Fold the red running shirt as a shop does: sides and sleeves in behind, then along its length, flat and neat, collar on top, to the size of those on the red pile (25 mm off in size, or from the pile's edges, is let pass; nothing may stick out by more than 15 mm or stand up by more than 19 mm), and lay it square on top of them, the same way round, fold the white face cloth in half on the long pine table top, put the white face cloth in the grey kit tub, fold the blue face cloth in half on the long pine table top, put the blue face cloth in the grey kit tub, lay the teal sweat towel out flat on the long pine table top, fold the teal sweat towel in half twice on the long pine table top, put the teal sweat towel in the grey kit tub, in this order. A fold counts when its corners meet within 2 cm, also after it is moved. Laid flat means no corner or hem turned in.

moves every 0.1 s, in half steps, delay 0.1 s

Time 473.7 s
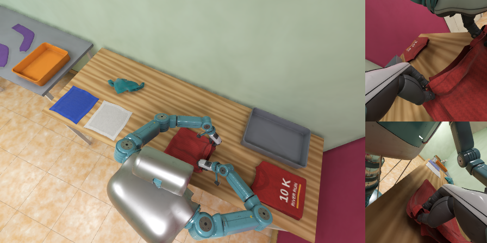C564 R556806316488599507414486550002t515531625i521548625m508550627e612738242 L580805356500600499415501552002t516467625i522449626m502451626e490752369

R498492501499500498500 L498490501
R497486502 L498486501
R497484502499498498500 L497484502e496488509
R497480502498500497500 L497482502e495486510
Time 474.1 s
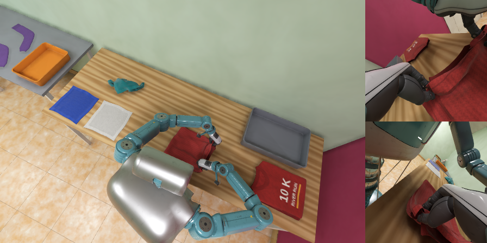C564 R555804316489599507414487550002t515531625i521547625m508550627e613737242 L580803356501600500415501552002t516467625i522449626m502451626e489752370

R497478502498500497500 L497480502
R494474501498500497500 L497474502
R495470503498500497500 L495470503500498500500
R495466503497500495500 L495468503
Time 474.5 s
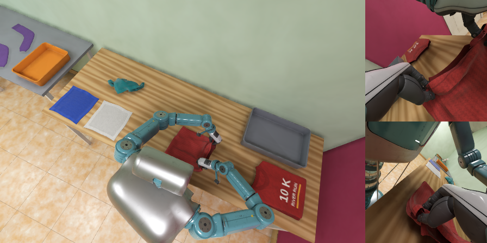C564 R554799316491599505414490550002t515531625i521547625m508550627e613734244 L579798357501600500415501552002t516467625i522449626m502451626e488749372

R495462503e501470513 L495464503
R495458503497500495500 L495458503
R497456502497500495500 L495456503
R496454500496500493500 L495456503
